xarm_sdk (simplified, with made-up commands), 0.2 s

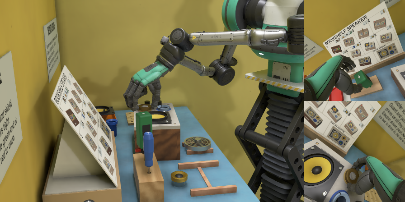R 411 -325 149, 0 0 -100, 90 -44 0, 44, tips 16 17 124, 24 76 126, 6 76 125, -10 42 56, -22 42 51. L 574 -54 258, 0 -11 -99, -96 28 -3, 56, tips 15 -11 124, 21 -82 125, 4 -82 125, -13 -83 122, -28 -84 109. Base. Camera 1107 858 593, -50 -81 -30, -85 53 -2
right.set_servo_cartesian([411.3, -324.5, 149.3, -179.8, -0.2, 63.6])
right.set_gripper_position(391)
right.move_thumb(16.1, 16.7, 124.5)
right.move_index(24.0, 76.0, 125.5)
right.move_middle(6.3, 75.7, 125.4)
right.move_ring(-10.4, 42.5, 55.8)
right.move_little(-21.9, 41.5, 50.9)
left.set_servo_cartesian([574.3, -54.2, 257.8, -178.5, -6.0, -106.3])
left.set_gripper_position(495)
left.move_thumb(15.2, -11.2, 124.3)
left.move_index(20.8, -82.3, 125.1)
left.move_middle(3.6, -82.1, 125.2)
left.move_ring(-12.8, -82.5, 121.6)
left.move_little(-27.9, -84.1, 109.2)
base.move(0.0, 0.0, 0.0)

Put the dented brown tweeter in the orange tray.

right.set_servo_cartesian([410.8, -325.7, 153.0, -179.8, -0.3, 63.5])
right.set_gripper_position(260)
right.move_thumb(16.0, 37.5, 120.4)
right.move_index(22.7, 66.1, 123.3)
right.move_middle(6.1, 65.1, 122.5)
right.move_ring(-10.6, 42.7, 55.5)
right.move_little(-21.2, 40.7, 51.7)
left.set_servo_cartesian([574.1, -54.6, 258.0, -178.4, -6.0, -106.3])
left.move_thumb(15.2, -11.4, 124.3)
left.move_index(20.7, -82.3, 125.0)
left.move_middle(3.7, -82.8, 125.1)
left.move_ring(-12.7, -82.0, 121.7)
left.move_little(-27.9, -84.3, 109.2)
base.move(-0.2, 0.2, 0.0)
